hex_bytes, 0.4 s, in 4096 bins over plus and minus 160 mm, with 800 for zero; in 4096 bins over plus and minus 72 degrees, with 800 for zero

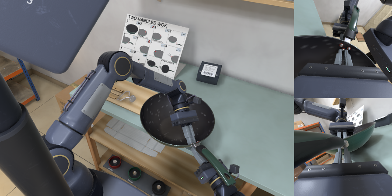R 192 691 461, -44 -7 89, 85 29 44, 7. L 179 679 493, 24 53 -81, -81 -34 -47, 8. Base. Camera 746, 0 67 74, 100 0 0

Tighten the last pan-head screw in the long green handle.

800800800800800800F588137E07FC90080EC4FF2B800800800
